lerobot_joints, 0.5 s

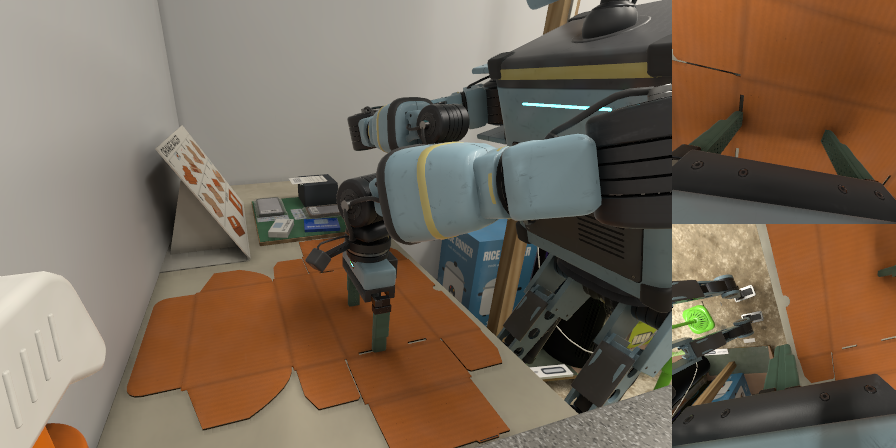R joints 98 30 -81 131 81 -97 11, 326 -78 99, 0 4 -100, 100 -4 0, 0. L joints 112 13 -108 81 92 -72 66, 520 43 15, 0 0 -100, -3 -100 0, 110. Torso joints 440. Base. Camera 704 481 377, -27 -89 -38, -96 30 -1
{"right_j1.pos": 97.8, "right_j2.pos": 29.7, "right_j3.pos": -81.2, "right_j4.pos": 130.8, "right_j5.pos": 80.6, "right_j6.pos": -97.2, "right_j7.pos": 11.4, "right_grip.pos": 0, "left_j1.pos": 111.6, "left_j2.pos": 13.3, "left_j3.pos": -108.3, "left_j4.pos": 81.2, "left_j5.pos": 91.7, "left_j6.pos": -71.5, "left_j7.pos": 66.2, "left_grip.pos": 100, "t1.pos": 439.9, "forward.pos": 0.0, "left.pos": 0.0, "turn_left.pos": 0.0}

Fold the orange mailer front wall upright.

{"right_j1.pos": 91.9, "right_j2.pos": 28.9, "right_j3.pos": -88.0, "right_j4.pos": 128.0, "right_j5.pos": 70.6, "right_j6.pos": -94.5, "right_j7.pos": 10.1, "right_grip.pos": 0, "left_j1.pos": 110.7, "left_j2.pos": 12.6, "left_j3.pos": -109.1, "left_j4.pos": 80.0, "left_j5.pos": 91.0, "left_j6.pos": -71.0, "left_j7.pos": 66.2, "left_grip.pos": 100, "t1.pos": 439.2, "forward.pos": -0.1, "left.pos": 0.2, "turn_left.pos": 0.0}
